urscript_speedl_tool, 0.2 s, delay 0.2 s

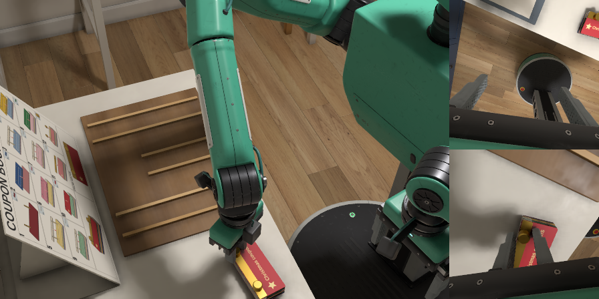R 21 1017 636, 0 100 1, 59 -1 81, 27. L 282 826 492, 0 100 0, -55 0 84, 110. Base. Camera 1059, 0 75 66, 100 0 0

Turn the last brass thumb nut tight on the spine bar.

speedl(in_tool([0.001, -0.002, -0.006, 0.00, -0.03, -2.16]), a=5) # right
rq_move(193) # right
speedl(in_tool([0.000, 0.000, 0.000, 0.00, 0.00, 0.00]), a=5) # left
rq_move(0) # left
set_base([0.000, 0.000, 0.00])
